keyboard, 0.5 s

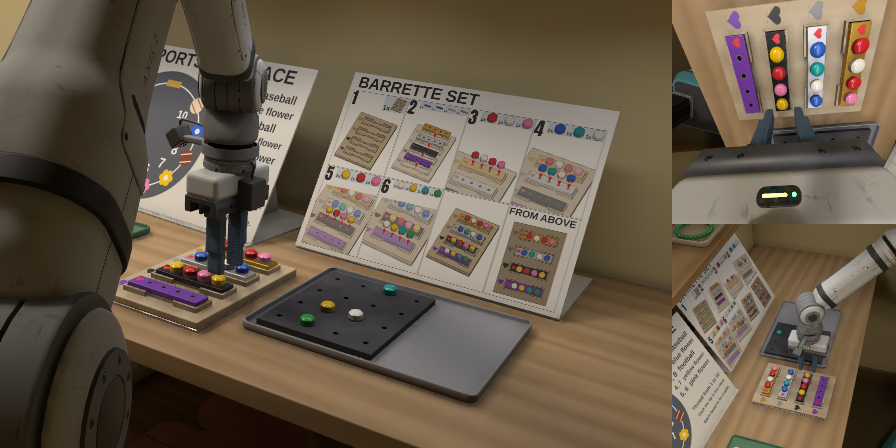R -113 358 916, -1 100 0, 49 1 87, 29. Camera 419, 2 31 95, 100 -8 0

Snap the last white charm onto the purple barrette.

> d102 r9 s27
